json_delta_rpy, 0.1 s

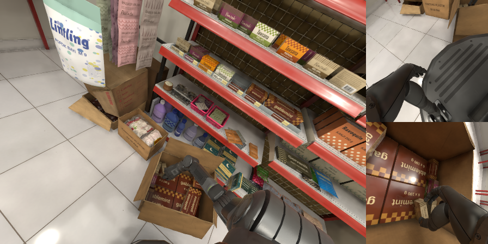R 378 -468 194, 35 -32 -88, 2 94 -33, 43, tips 15 17 124, 23 76 125, 6 76 125, -10 41 66, -21 39 59. L 170 131 304, -35 -13 -93, -91 28 31, 96, tips 15 12 123, 21 -106 124, 4 -106 125, -13 -107 122, -28 -104 102. Base. Head -48 29. Camera 286 -69 1049, 30 -65 -70, -66 -67 34

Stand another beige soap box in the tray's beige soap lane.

{"right": {"position": {"x": 1.7, "y": 1.1, "z": 1.6}, "rotation": {"roll": 2.3, "pitch": -0.1, "yaw": -3.4}, "grip": 0.38}}
